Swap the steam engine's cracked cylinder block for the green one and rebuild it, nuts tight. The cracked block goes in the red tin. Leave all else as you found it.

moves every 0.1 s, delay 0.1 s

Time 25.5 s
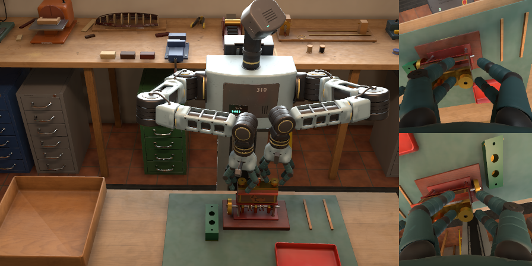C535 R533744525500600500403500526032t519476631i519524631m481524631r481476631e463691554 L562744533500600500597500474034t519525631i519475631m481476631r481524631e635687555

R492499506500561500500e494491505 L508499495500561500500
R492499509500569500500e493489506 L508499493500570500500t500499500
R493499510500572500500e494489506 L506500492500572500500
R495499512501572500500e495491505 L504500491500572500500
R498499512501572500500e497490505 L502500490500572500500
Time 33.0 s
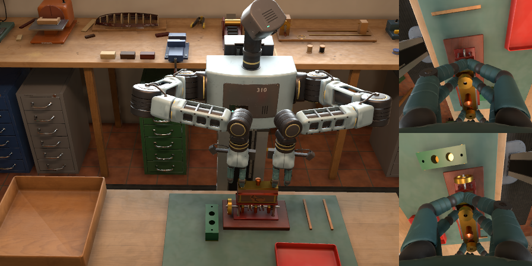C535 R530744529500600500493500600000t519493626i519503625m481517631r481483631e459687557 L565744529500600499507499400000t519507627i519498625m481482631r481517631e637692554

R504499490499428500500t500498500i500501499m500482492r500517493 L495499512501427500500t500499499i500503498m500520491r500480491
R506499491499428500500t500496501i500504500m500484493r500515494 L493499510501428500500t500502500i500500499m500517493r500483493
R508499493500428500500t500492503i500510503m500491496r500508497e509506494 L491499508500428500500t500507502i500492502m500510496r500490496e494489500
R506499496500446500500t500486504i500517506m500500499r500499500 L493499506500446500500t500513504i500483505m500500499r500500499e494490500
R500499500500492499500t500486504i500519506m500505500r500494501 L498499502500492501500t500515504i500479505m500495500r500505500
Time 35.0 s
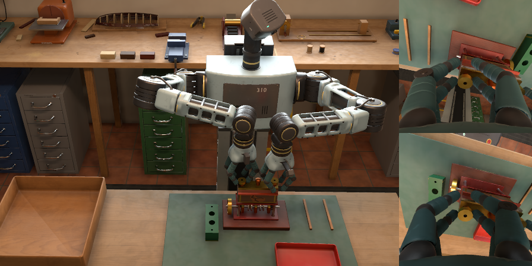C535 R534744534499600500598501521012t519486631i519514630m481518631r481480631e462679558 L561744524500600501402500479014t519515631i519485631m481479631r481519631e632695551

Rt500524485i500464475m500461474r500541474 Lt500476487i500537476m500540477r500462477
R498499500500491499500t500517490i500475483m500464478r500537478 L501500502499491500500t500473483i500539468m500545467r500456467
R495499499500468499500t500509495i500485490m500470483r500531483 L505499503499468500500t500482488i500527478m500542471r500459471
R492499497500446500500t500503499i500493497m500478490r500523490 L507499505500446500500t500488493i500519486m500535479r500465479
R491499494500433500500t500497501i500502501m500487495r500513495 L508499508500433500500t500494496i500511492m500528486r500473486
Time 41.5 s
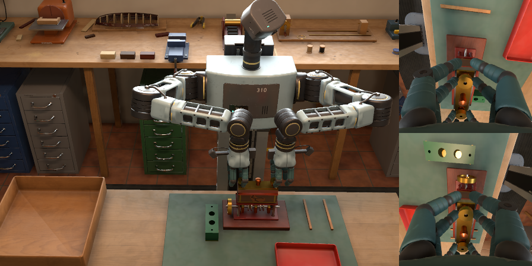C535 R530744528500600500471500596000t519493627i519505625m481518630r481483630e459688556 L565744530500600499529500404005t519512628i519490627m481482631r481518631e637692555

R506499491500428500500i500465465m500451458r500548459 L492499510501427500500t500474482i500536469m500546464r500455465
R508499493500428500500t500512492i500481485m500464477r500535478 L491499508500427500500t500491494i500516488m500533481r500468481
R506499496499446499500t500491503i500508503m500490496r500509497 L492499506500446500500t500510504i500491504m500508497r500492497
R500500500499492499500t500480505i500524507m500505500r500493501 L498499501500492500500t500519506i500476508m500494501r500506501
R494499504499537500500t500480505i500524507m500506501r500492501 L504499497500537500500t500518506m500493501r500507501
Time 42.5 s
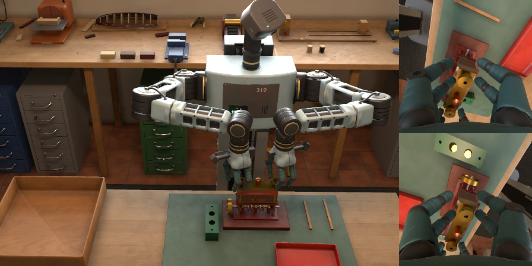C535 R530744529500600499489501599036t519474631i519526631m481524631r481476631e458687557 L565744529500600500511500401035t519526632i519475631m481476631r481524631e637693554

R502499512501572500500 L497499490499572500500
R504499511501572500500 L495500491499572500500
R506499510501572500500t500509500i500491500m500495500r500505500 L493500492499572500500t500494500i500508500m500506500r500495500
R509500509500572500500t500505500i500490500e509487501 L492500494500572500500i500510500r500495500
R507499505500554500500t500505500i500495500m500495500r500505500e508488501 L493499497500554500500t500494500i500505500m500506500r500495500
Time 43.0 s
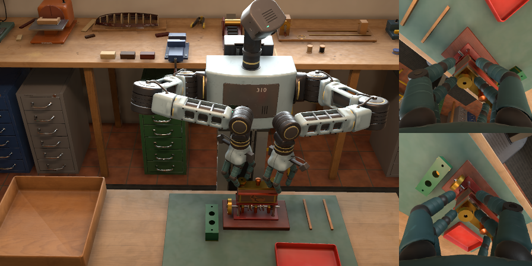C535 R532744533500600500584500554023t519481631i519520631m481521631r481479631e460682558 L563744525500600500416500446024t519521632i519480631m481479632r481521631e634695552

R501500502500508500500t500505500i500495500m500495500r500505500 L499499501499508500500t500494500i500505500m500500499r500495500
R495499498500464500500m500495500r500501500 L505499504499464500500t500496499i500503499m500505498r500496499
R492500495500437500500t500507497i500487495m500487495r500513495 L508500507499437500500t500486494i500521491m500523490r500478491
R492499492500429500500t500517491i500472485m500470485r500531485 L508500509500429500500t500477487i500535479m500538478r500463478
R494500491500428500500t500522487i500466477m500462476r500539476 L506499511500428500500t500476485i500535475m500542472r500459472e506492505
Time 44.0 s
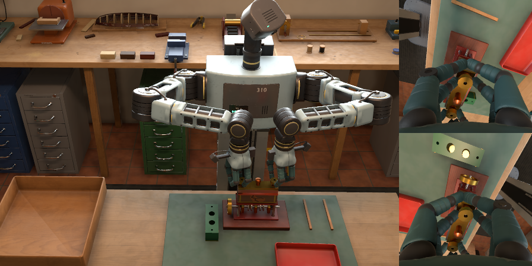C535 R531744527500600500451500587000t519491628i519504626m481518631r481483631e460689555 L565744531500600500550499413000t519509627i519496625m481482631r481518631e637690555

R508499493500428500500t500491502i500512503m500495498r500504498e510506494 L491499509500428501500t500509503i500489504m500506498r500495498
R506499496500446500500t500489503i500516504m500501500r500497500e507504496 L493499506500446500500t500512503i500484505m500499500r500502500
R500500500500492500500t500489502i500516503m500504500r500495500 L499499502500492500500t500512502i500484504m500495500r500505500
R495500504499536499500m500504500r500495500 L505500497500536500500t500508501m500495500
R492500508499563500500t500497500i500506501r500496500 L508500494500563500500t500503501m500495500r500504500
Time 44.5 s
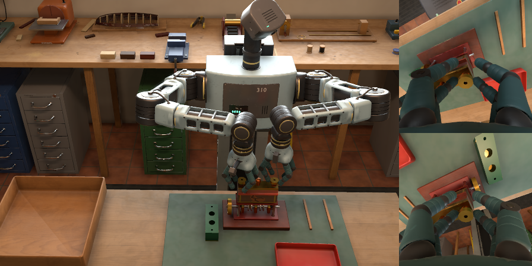C535 R532744525500600500417500555030t519476631i519522631m481522631r481478631e461690554 L563744532500600500584500445030t519524631i519478631m481478631r481522631e636689555

R493499511500571500500r500498500 L507499493500571500500m500498500r500502500
R495499512500572500500 L505499492500572500500i500499500e501506499
R497499512500572500500t500501500i500499500e496489505 L502499490500572500500
R500499512500572500500e499487505 L500500489500572500500t500499500i500501500
R502499512501572500500e501488504 L498500490499572500500
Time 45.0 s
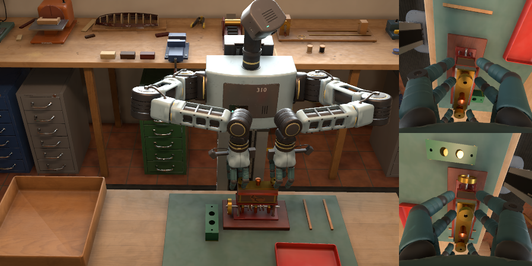C535 R530743530500600499511501599031t519476631i519524631m481524631r481476631e458686557 L565743528500600501489501401033t519525631i519476631m481476631r481524631e637692554

R505500511501572500500e503488503 L496500491499572500500r500499500
R507500510500572500500t500504500i500495500m500494500r500505500 L493499493499572500500t500494500i500505500m500505500r500495500
R508500509500572500500 L491500494499572500500
R508499507500563500500t500504500i500495500m500494500r500505500 L491500496499563500500t500494500i500505500m500505500r500495500
R505499504500540499500t500504500i500495500m500499500r500499500 L494500498500540500500t500495500i500505500m500499500r500495500
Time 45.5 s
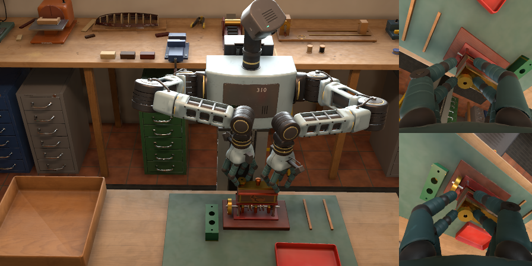C535 R533744534500600500593500536023t519480631i519519631m481520632r481479631e461681558 L562744524500600500407500464022t519518631i519480631m481479631r481520631e633695552

R502499502500518500500t500504500i500496500r500499500 L497499500500518500500i500505500m500499500r500495500
Rt500501499i500497499m500495498r500504499 Lt500492497i500511496m500513496r500488496
Rt500513494i500479490m500475489r500525490 Lt500482491i500526487m500530487r500472486
Rt500526486i500462474m500457472r500543474 Lt500476485i500534477m500540476r500462475
Rt500534476i500455456m500448451r500551453 Lt500485491i500523485m500535480r500466480
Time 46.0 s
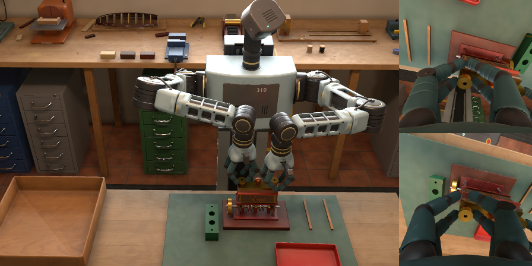C535 R533744534499600500598501521000t519492627i519503625m481517631r481483631e462680558 L561744524500600500402500479000t519506627i519496626m481482631r481517631e632696551

Rt500524482i500467468m500450455r500549457 L500499501t500509504i500489505m500504500r500498500
R499499500500491499500t500519487i500474477m500454464r500544466 L502499502500491500500t500510505m500505501
R495499499500468500500t500513492i500481485m500460473r500539475 L505499503500468500500t500509504i500489505r500497500
R492499497500446500500t500507496i500488491m500467481r500532482 L508500505499446500500m500507499r500495499
R491499494500432500500t500501499i500496497m500474488r500524489 L508500508499432500500m500508498r500493499
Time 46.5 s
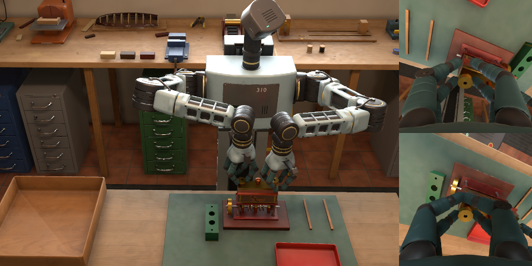C535 R532744533500600500591500542000t519492626i519502624m481517631r481483631e461681558 L562743524500600500409500458013t519515631i519486630m481481633r481519632e633695552

R492499492500429500500t500495501i500505501m500483493r500515494 L507500510500428500500m500509498e509492506
R494499491499428500500t500489504i500514505m500493498r500505498 L505500511500428500500t500499500m500510497r500492498
R497500490499428500500t500490504i500515505m500494498r500503499e500509497 L503500512501428500500i500501500r500491498
R499500489499427500500t500505498i500494497m500476489r500522490e503508496 L500500512500428500500m500511497r500490497
R502500489500427500500t500526485i500467476m500456469r500543471 L498500512501427500500m500511496
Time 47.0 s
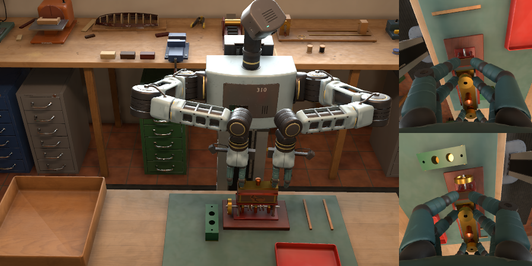C535 R530743529500600500493500600014t519483629i519513628m481518631r481482631e459687556 L565743529500600499507499400014t519515631i519485631m481482633r481519632e637692554

R504500490500428500500t500537472i500455453m500446445r500552448 L495500511501428500500m500512496r500489497
R506499492500428500500t500526478i500466462m500448449r500550452 L493500510501428500500t500509500i500491500m500503497r500498497
R508499493499428500500t500513491i500481484m500460472r500538474 L491500508500428500500m500502497r500499497
R507499496499446499500t500492504i500510505m500488495r500510496 L492500506500446500500m500501497r500500497
R501499500499492499500t500480507i500527510m500506500r500494501 L498499502500492500500m500501497r500500498
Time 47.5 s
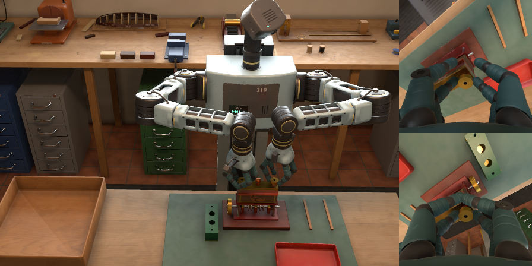C535 R533743525500600500409499542000t519491625i519501621m481518631r481483630e462691554 L562744533500600500591500458029t519523631i519478631m481481631r481520631e635689554

R495500504499536500500i500527509m500507500r500492501e495494504 L505499498500536500500m500500498r500500498e503504500
R492500508500563500500t500488503i500520506m500506500r500492501e492490506 L508499494500562500500m500499499r500500499e505506501
R493499510500571500500i500508502r500495500 L508500492500570500500m500498500e504507500
R494499512500572500500t500501500i500502501m500501500r500499500 L505500491500572500500m500498500r500502501
R497499512500572500500m500499500r500501500 L503500490500573500500m500498501r500502502
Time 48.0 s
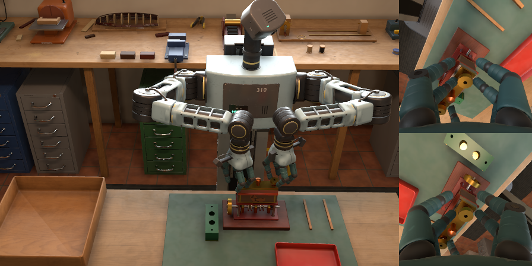C535 R530743528500600500467500594037t519473631i519526631m481525631r481475631e459688556 L565743530500600500533500406031t519524631i519477631m481479629r481521629e637691555

R500500512500572500500i500499500 L500499490500573500500r500502502
R502500512501572500500t500501500i500498500 L498500490499572500500m500498502
R504500511501573500500t500501500 L495500491499572500500r500501500
R506499510500572500500t500509500i500492500m500491500r500509500e506488502 L493500492499572500500t500490500i500509500m500507501r500491500
R509499509500572500500t500512500i500489500m500488500r500512500e509486502 L491499494500572500500t500488500i500512500m500512500r500488500
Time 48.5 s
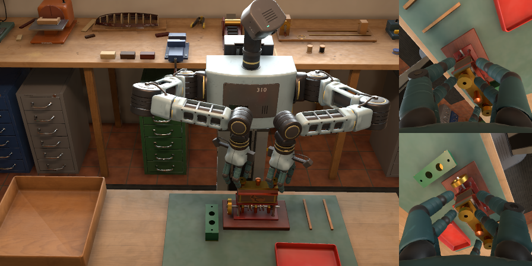C535 R531744532500600500571500571031t519477631i519524631m481522631r481478631e459683557 L564744525500600500430500429028t519522631i519478631m481478631r481522631e635695552

R509499507500563500500t500512500i500489500m500489500r500511500e509487502 L492499496500563500500t500492499i500509499m500509499r500492499e492502495
R506499504500540499500t500506499i500495500m500502499r500500499 L495499498499540500500t500490494i500519491m500523490r500479490
R502498502500518499500t500504500i500495500m500503499 L498499500499518500500t500478485i500536474m500542471r500459471
Rt500506498i500492497m500487495r500514495 L499498501t500469475i500544455m500552449r500449449
R499498500500492500500t500516492i500475487m500468486r500532486 L501497501500491501500t500474480i500535464m500551450r500450450
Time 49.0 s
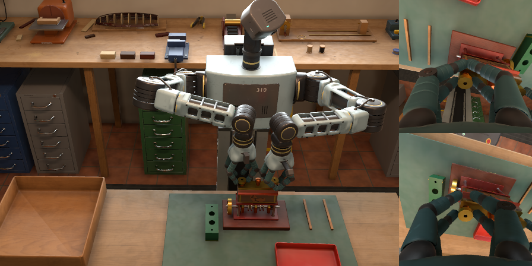C535 R533743534500600500598500521007t519490631i519512631m481519631r481481631e461680558 L561744524500600500402500479000t519507625i519498624m481482631r481517631e632695551

R496498499500468500500t500527482i500461470m500453468r500546468 L505497503500468501500t500481486i500528474m500547460r500454460
R492498497500445500500t500527479i500462465m500449457r500551457 L508496505500445500500t500486490i500522481m500543468r500459469
R491498494500432500500t500520486i500470475m500454467r500546467 L508496508500432500500t500491494i500515488m500537477r500465477
R492498492499428500500t500514490i500477483m500460475r500540475 L507496510500429500500t500497498i500507494m500529484r500472484
R495498491499428500500t500508495i500485490m500467483r500532483 L505497511500428500500t500503501i500498499m500521490r500480490e506491505
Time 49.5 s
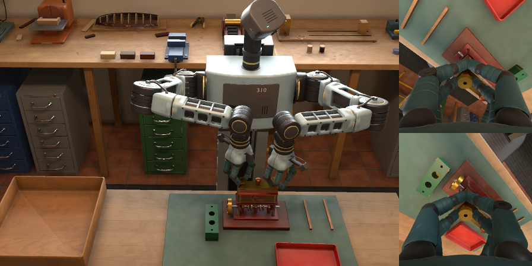C535 R531743532500600501556499583000t519495627i519505627m481517631r481483631e459684557 L564743526500600499444500417000t519508625i519497623m481482631r481517631e636694553

R497498490499428500500t500502498i500494495m500476489r500524489 L503497512501428500500t500509504i500490504m500511496r500489496e505489505
R499498490499428500500t500496501i500504501m500485495r500514495 L500497513501428500500t500514505i500482507m500502499r500499499
R502498490499428500500t500493503i500510503m500491498r500508498 L498497513500428501500t500507503i500490505m500508497r500493497
R504498491499428500500e507506495 L496498512500427500500t500484492i500520488m500534481r500467481
R506498492499428500500t500508496i500488494m500472487r500527488 L494498510500427500500t500466478i500543463m500549458r500451458
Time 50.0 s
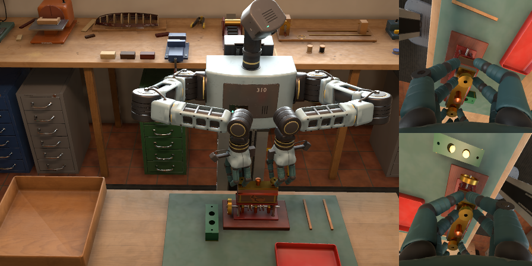C535 R530743527500600500451500587007t519488630i519512629m481519632r481482632e460689555 L564743531500600499550499413010t519515628i519489627m481482631r481518630e637690555

R508499493500428500500t500526483i500464473m500452465r500547466 L491498509500428500500t500467475i500542457m500551449r500449449
R508499495500437500500t500535471i500455452m500444441r500554442 L491498507500437501500t500477483i500530469m500550451r500450451
R506498498500460499500t500526479i500465463m500447448r500553449 L494498504500460501500t500482488i500524479m500547461r500454461
R502498500499482499500t500521485i500470473m500450458r500549459 L497497503500482501500t500487492i500518486m500542469r500458469
Rt500516489i500476481m500454467r500544468 Lt500493496i500511492m500536477r500464477
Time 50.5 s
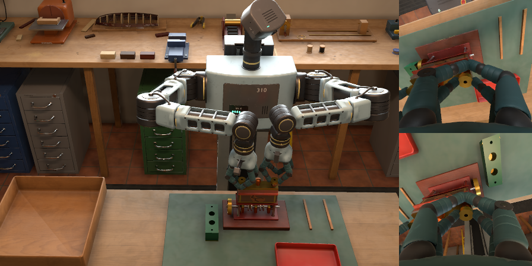C535 R533743525500600500403500526000t519495626i519504625m481518632r481484632e463692553 L562742533500600500597500475000t519508624i519499621m481483630r481517630e635687555

Rt500510493i500483487m500461475r500538476 Lt500498499i500504497m500529484r500471484
Rt500505497i500491494m500468483r500530484 L500500501t500504502i500496502m500520491r500480491
Rt500499500i500500499m500477490r500522490 Lt500510504i500487505m500511496r500489496
Rt500493503i500509503m500486495r500512495 Lt500515506i500480508m500502500r500498500
Rt500491504i500513505m500491497r500508497 Lt500497499i500503498m500523489r500477489
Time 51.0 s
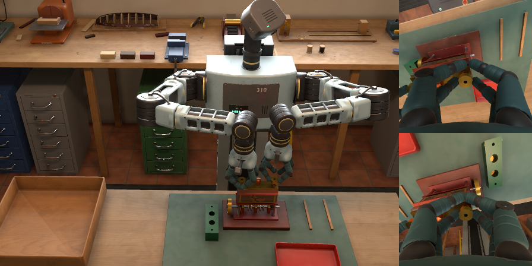C535 R533743525500600500403500525000t519491627i519506625m481518632r481483632e462691554 L562742533500600500597500475013t519518628i519488626m481482630r481518631e635687555

Rt500496502i500506503m500485495r500514495 Lt500475486i500531477m500543469r500456469
Rt500517490i500478485m500461476r500538477 Lt500463473i500544456m500551449r500448449
Rt500531477i500459463m500448454r500552455 Lt500475481i500532468
R500500501500503500500t500524484i500467472m500452462r500547463 L500497501t500482488i500523481m500547460r500452459
R499502501500507500500t500503498i500490494m500471484r500529484 L500493501t500487492i500516489m500542469r500457468
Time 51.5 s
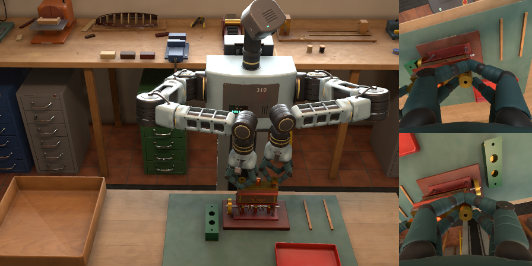C535 R533743525500600500403500526000t519495624i519504623m481517632r481483632e462691554 L562742533500600500597500475000t519508624i519500619m481483630r481517630e635687555

R497503502500520500500t500483505i500516506m500497497r500502497 L502488500500502500500t500492496i500510494m500537477r500462476
R494502504500537500500t500477506i500525508m500506499r500493499 L505484499500505500500t500498499i500503499m500530484r500469483
R493502506500554500500m500506499r500492499 L511485496500512500500t500503502i500495503m500522490r500477490
R493501508500565500500t500491502i500515504m500506500r500493500e494491505 L517489493500520500500t500509504i500487506m500513495r500487495
R494500510501570500500t500499501i500505501m500503500r500497500 L521494492500525500500t500514506i500480508m500503499r500497499
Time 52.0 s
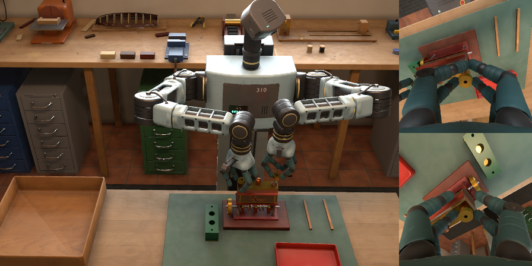C535 R531744526500600500435501576038t519472631i519526631m481523631r481476631e460690555 L565737532500600500593500463001t519512626i519495622m481482630r481518631e637686556

R495499512501572500500i500500501m500501500 L522497492500526499500t500503501i500495502m500515494r500484493
R498499513501572500500t500502500i500499500m500499500r500501500 L518498494500521499500t500481489i500524484m500538476r500461475
R500499513500572500500i500498500 L513498496500515499500t500464475i500544460m500551453r500449452
R503500512500572500500t500502500e502488503 L507498498500509500500i500538464m500551450r500449450
R505499511500572500500t500499500i500500501e506487502 Lt500480486i500526477m500549455r500451455
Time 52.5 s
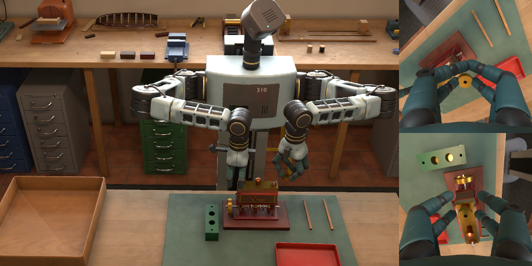C535 R530743531500600500539500592035t519474631i519526631m481524631r481476631e458686557 L572736529500600501578500437000t519508624i519500619m481483630r481517630e642688558

R507500509501572500500t500511500i500489500m500489500r500511500e507486502 Lt500485491i500519486m500545464r500455464
R509499508501572500500t500511500 L500500501t500490494i500513491m500540472r500460472
R507499505500557500500t500511500i500487499m500489500r500511500 Lt500495498i500506496m500534480r500466480
R504499504500533500500t500503498i500493497m500492497r500507497 Lt500500501i500499501m500526487r500474487
R501498502t500514492i500475486m500471484r500529485 Lt500506504i500491505m500518493r500482493
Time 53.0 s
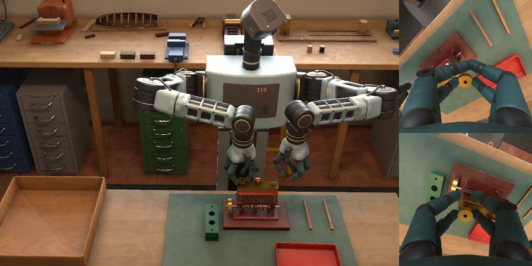C535 R533743534500600500597500523012t519486631i519513630m481518632r481481632e461680558 L573736528500600501577500436000t519509625i519499620m481483630r481517630e642688558

Rt500527481i500460467m500454463r500546464 Lt500512505i500483507m500508497r500492497
R497497500500484500500t500532475i500458456m500449447r500552448 Lt500514505i500479508m500502499r500498499
R494497499500460500500t500524482i500468467m500450452r500550453 Lt500492496i500509495m500528486r500472486
R491497496500440499500t500518487i500474477m500454462r500546463 Lt500471482i500536472m500546465r500454465
R491497494499431499500t500513491i500480484m500459470r500541471 Lt500464473i500545457m500551450r500449450
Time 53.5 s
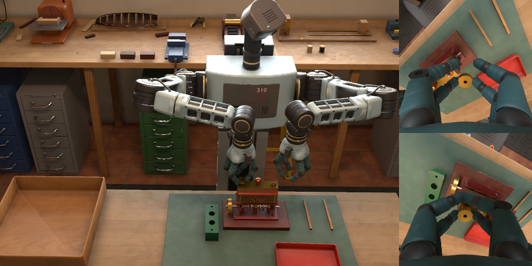C535 R532743533500600501582500557000t519493626i519502623m481516631r481482631e460683557 L573736528500600501577500436000t519508624i519497621m481483630r481517630e642688559

R493497492499429500500t500508495i500487490m500466478r500535479 Lt500477483i500530471m500551450
R495497490499428500500t500502498i500496496m500473485r500527486 Lt500483488i500522482m500547459r500453459
R497496490499428500500t500496502i500504501m500482492r500518492 Lt500488493i500515489m500543468r500457468
R500497489499428500500t500490504i500513505m500491497r500509497e502506497 Lt500493497i500509495m500537476r500463476
R502499490499428500500t500487505i500518507m500497499r500502499 Lt500499500i500502499m500530483r500470483
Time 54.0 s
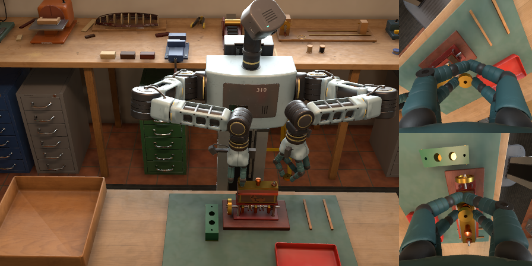C535 R530742528500600500486500599002t519487627i519506624m481518631r481482631e459688556 L572736529500600500577500436000t519508624i519499619m481483630r481517630e642688559

R505500491500428500500t500499500i500501501m500483493r500516493 Lt500504503i500494504m500522490r500478490
R507499493500427500500t500522488i500472481m500460474r500539475 Lt500510504i500486506m500513495r500487495
R509499494500428500500t500536474i500455456m500448450r500551452 Lt500514506i500479509m500503499r500497499
R508499496499443499500t500529478i500463462m500448448r500551450 Lt500503501i500495503m500516494r500484494
R504499499499467499500t500522485i500472473m500450453r500549455 Lt500480489i500525484m500538476r500462476
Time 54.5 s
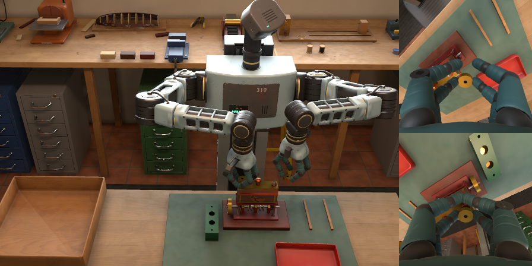C535 R533742525500600501406500535000t519492624i519500621m481517631r481483630e462691554 L572736528500600500577500436020t519520630i519484627m481482630r481518630e642688558

Rt500517489i500478482m500454462r500545464 Lt500464474i500544459m500551452r500449452
Rt500512493i500484488m500458470r500540472 Lt500470478i500538463m500551450r500449450
Rt500506497i500491494m500465479r500534480 Lt500480486i500526477m500549455r500451454
Rt500501500i500499499m500472486r500526487 Lt500485491i500519486m500545464r500455463
Rt500495503i500507503m500481492r500518493 Lt500490495i500513492m500540472r500460472
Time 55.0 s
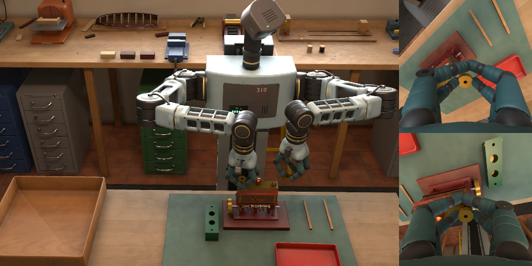C535 R533742524500600500403500524000t519491625i519502621m481517631r481483630e462692553 L572736528500600500577500436000t519507623i519499619m481483630r481517630e642688559

Rt500489504i500515506m500490496r500508497 Lt500496498i500506497m500534480r500466480
Rt500488505i500517507m500494498r500505499 Lt500501501i500499501m500526487r500474487
Rt500509495i500488493m500469483r500530484 Lt500507504i500491505m500518493r500482493
Rt500529481i500463469m500452460r500547461 Lt500512505i500483507m500508497r500492497
Rt500535474i500457458m500448448r500551449 Lt500514505i500479508m500502499r500498499
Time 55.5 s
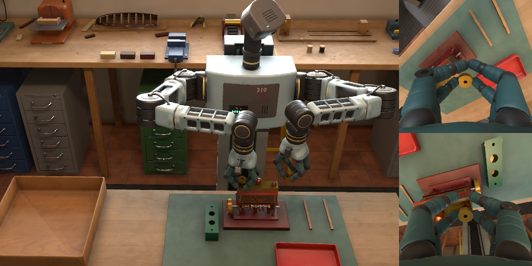C535 R533742525500600500403500525000t519492624i519502621m481517630r481483630e462692553 L573736528500600500577500436007t519515628i519492623m481482630r481518630e642688559

Rt500521484i500472473m500450452r500550453 Lt500493497i500507496m500526488r500474487
Rt500516490i500480484m500453462r500546463 Lt500472483i500535474m500545467r500455466
R500498501t500511494i500486490m500458470r500541471 Lt500463473i500545457m500551450r500449450
R500494501t500506497i500493495m500464478r500535479 L500497501t500477482i500531470
R500488501t500500501i500500501m500472485r500527486 L500495503500499500500t500483489i500522482m500548459r500452459
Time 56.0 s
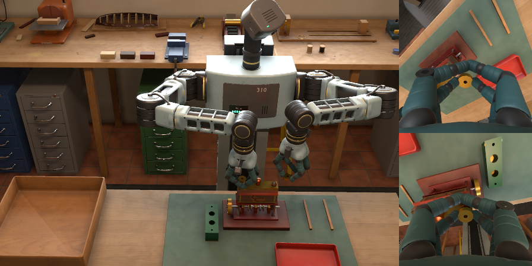C535 R533742524500600500403500525000t519491624i519501620m481517630r481483630e462692553 L573736528500600501577500436000t519507623i519500618m481483630r481517630e642688559

R500481501t500494503i500508504m500480491r500519492 L503496509500496500500t500488493i500516489m500543467r500457467
R496478503500503501500t500489505i500516507m500489496r500509497 L506500517499493500500t500493496i500510494m500538475r500462475
R480485509500519501500t500486505i500521508m500497499r500502499 L509504524499490500500t500498500i500503499m500531483r500469483
R462496515500537500500t500506497i500493496m500474487r500526487 L511508529500488500500t500504502i500495503m500523489r500477489e516500513
R451504518500546500500t500527483i500466474m500455466r500546466e456499524 L512512533500485500500t500509505i500487507m500514495r500486495
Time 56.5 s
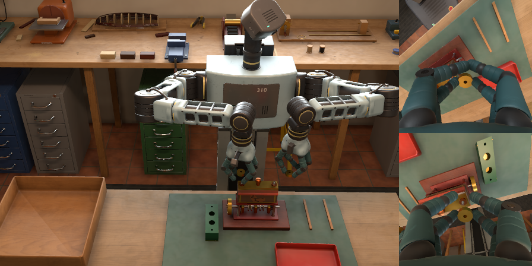C535 R528735527500600500410500543019t519481629i519515627m481517630r481481630e457689557 L576736536500600499584500445000t519510625i519498620m481483630r481517630e647688562

R449508518501547500500t500536473i500455456m500449449r500552449e456501527 L512515535501484499500t500514506i500480509m500504499r500496499
R452509517501545500500t500523482i500469470m500449449r500551450 L512521533501485499500t500505502i500492504m500513495r500487495
R455510516501544500500t500518488i500478481m500452457r500548458 L512529529501487500500t500482490i500522486m500537478r500464478
R457511516501543501500t500513493i500484489m500456466r500544467 L509535522500491500500t500465475i500543461m500550454r500450454
R459513515501542501500t500508496i500490494m500462474r500538475 L507538517500494500500t500469477i500540462m500551450r500449450
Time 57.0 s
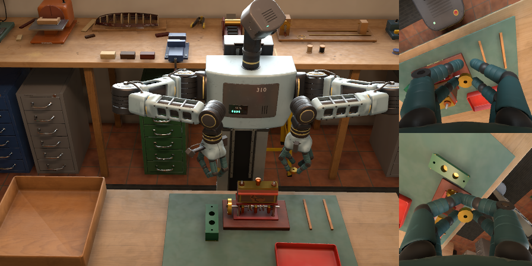C535 R507739534501600500459501591000t519492623i519500618m481517630r481483630e439691569 L581747549500600499593500464000t519507624i519499619m481483630r481517630e655692568

R463519514501539501500t500502500i500497499m500468482r500531483 L504541511t500480486i500527476m500549454r500450454
R468528512501534501500t500497502i500504503m500476489r500523489 L502543506501498500500t500485490i500520485m500546463r500454463
R477542509501522500500t500491504i500512506m500485494r500514494 L501543503t500490494i500513491m500541471r500459471
R486554506t500486506i500520509m500495499r500505499e490517510 L500541502t500495498i500507496m500534479r500465479
R494561503t500495503i500508504m500486495r500514495 L500537502t500500501i500499501m500527486r500473486
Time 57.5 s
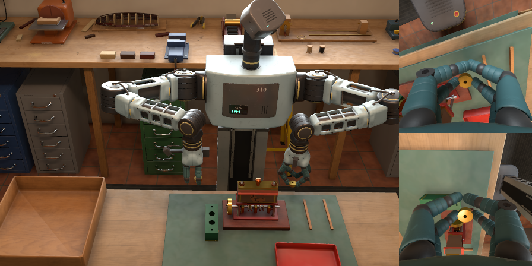C535 R494754538501600501502499600011t519483628i519510625m481517630r481481630e429698579 L582766551500600501594500467000t519509624i519499619m481483630r481517630e655700567

R498561502t500518491i500478486m500463477r500537478 L500532501t500506504i500491505m500519492r500481492
R500554502t500535475i500458461m500450453r500551454 L501526501t500511505i500484507m500509497r500491497
R500544502t500531476i500461461m500449448r500552449 L501521501t500515506i500479509m500502500r500498500
R500531502t500521485i500474476m500451453r500550453 L500515501499500500500t500494497i500507497m500526488r500474488e497504497
R500521502t500516490i500481485m500454462r500547462 L500512501t500473483i500534474m500545466r500455467e497501497
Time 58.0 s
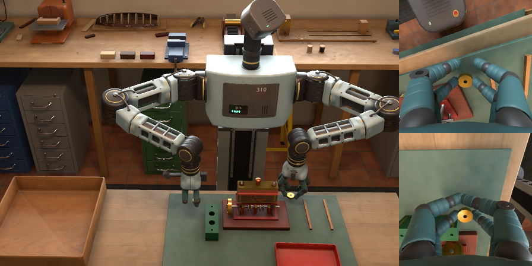C535 R493776538500600501502499600000t519492623i519500618m481516630r481483630e430704578 L582778551500600501594500467022t519521630i519483627m481481631r481518631e655704566

R501512501t500511495i500487492m500459471r500542471 L500508501t500463472i500545456m500552449r500449449e498502498
R500507501t500507496i500491494m500462475r500538475 L500505501t500475479i500532465m500551450r500450450e499502499
Rt500501500i500499500m500471484r500530484 L500503501t500486490i500520482m500543467r500457467
R500502501t500487505i500518508m500492496r500510496 Lt500506504i500494505m500518492r500483492
Rt500477508i500531511m500508501r500494501 Lt500522509i500471512m500494501r500506501
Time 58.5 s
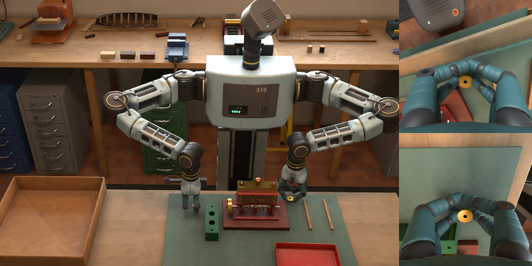C535 R493781538500600501502499600000t519488626i519503621m481517630r481482630e430706577 L582781551500600500594500467000t519509624i519499618m481483630r481517630e654705565

Rm500510501r500491501 Lt500523508i500468512m500491501r500510501
Rt500489503i500518505m500509501r500491501 Lt500517505i500475508m500490501r500510501
Rt500496500i500506501 L501500501t500505501i500489503
Rt500500499i500501501m500502500r500498500 Li500498501m500497500r500502500
Rt500502499i500499501 Lt500498499m500500499
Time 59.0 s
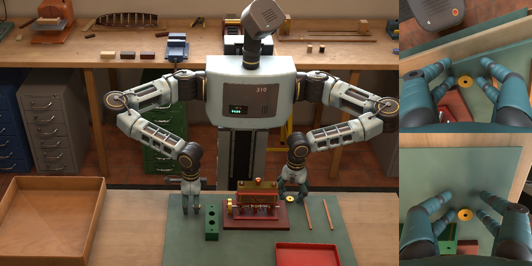C535 R493781538500600501502499600043t519471631i519530630m481527631r481473631e430707577 L582781551500600500594500467044t519530632i519470631m481473631r481527631e654705565

Rt500503500i500498501m500499500r500501500 Li500502500m500501500
R500496501t500503499i500497499m500494499r500506499 L500496501t500498499
R500491501t500514496i500479494m500477493r500523493 L500491501
R502481501t500511497i500482495m500481494r500519494 L500480501t500499500i500501500
R506469500t500500499i500496499m500498499r500502499 L500466501t500499500i500501500
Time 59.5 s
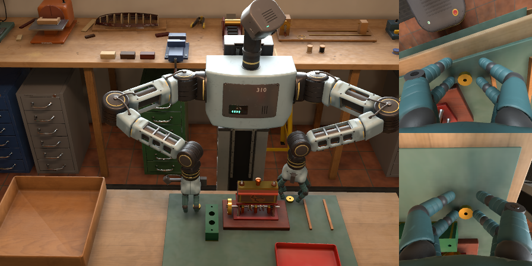C535 R493778538501600501502499600017t519482628i519516627m481512627r481488627e430706578 L582778551500600500594500467040t519528631i519472631m481474631r481527631e654704566

R513458498t500485502i500517503m500519503r500481503e507482492 L500453501
R523451496t500481503i500523504m500526504r500474504 L500442501t500499500i500501500
R532448494500500501500t500487502i500517503m500520503 L501441498500504500500t500512500i500488500m500487500r500512500
R536447493r500489501 L502447493500511500500t500515500i500485500m500484500r500515500
R538447493 L502459486501521500500
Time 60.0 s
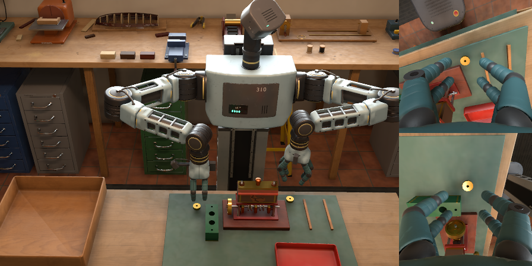C535 R503757536499600500502500600054t519464631i519535631m481534631r481466631e436697571 L582755550500600499593499463055t519536631i519465631m481466631r481534631e656695569

R538448493 L503471481501532500500i500493500
R542453493 L503479477500539500500e496493498
R548459492e541476476 L503483475500543500500
R555470492 L503484474500543500500r500501500
R560482492 L504484473500543500500
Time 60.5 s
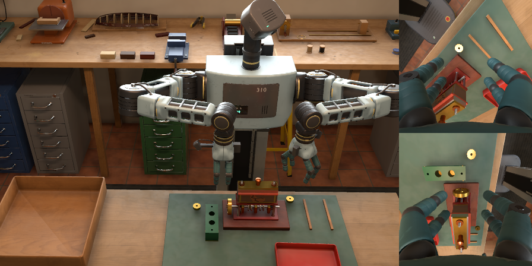C535 R523738532499600501502499600055t519464631i519535631m481536631r481464631e453686560 L583745540500600501558500418067t519542631i519458631m481458631r481541631e654692568

R559492493499500499500 L504485474499542500500
R555498493 L503486475499541500500
R544500495 L502488480499535500500
R530501497 L501490486499525500500
R517500499 L500494492499515500500
